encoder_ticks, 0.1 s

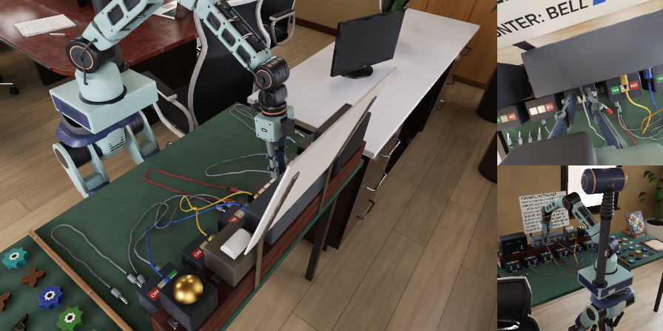R joints -23 45 -19 79 16 48 2, 656 111 160, 18 0 -98, -2 -100 0, 22. Torso joints 384. Base. Camera 1016 -535 833, -43 60 -67, 79 61 3
1786,2562,1828,2946,2226,2598,2071,22,384,0,0,2048

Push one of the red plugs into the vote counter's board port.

1793,2510,1837,3010,2217,2582,2029,22,384,0,0,2048
